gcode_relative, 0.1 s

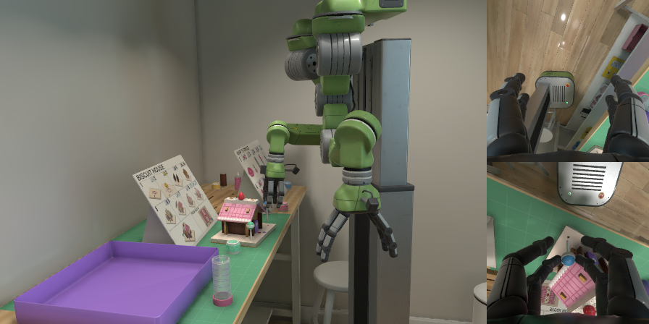R 219 -145 102, 12 2 -99, -8 100 1, 40, tips 18 -28 147, 18 28 146, -18 19 150, -18 -18 150. L 132 493 157, 0 0 -100, 100 1 0, 126, tips 18 74 147, 18 -74 147, -18 -74 147, -18 74 147. Base. Camera 428 1319 496, -7 -98 -16, -100 8 -3

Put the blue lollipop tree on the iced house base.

T1 G91 G1 X-0.1 Y0.2 Z-2.1 A0.0 B0.0 C0.0 S40.0
